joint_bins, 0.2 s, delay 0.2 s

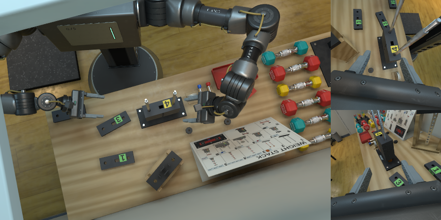R joints 81 44 -97 136 -17 -11 -100, 386 -9 195, 8 91 -40, 100 -8 0, 72. L joints 133 65 -124 106 -64 52 -136, 444 344 286, -10 -64 -76, -99 15 0, 72. Torso joints 696. Base. Camera 628 241 1311, -18 2 -98, 7 100 0

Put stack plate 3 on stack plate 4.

117 123 125 102 129 160 103 167 128 128 128 129 128 128 129 167 128 128 128 128
